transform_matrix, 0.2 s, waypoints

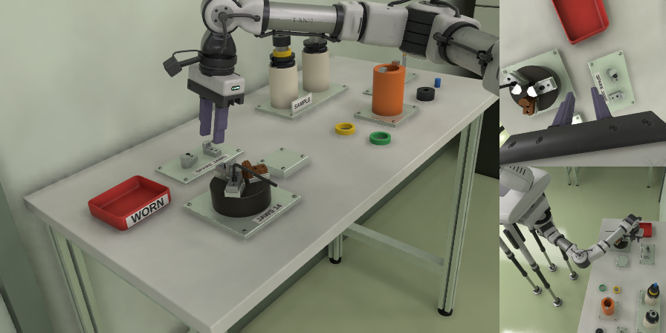R 767 233 105, 6 17 -98, 98 16 9, 32. Base. Camera -34 590 503, 77 -42 -48, -51 -86 -8
matrix: -0.174 0.983 0.063 0.767 0.972 0.161 0.169 0.233 0.156 0.091 -0.984 0.105; gripper: 0.032
base: 0.000 0.000 0.000

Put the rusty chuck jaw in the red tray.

matrix: 0.019 0.997 0.075 0.717 0.969 -0.037 0.246 0.224 0.248 0.068 -0.966 0.118
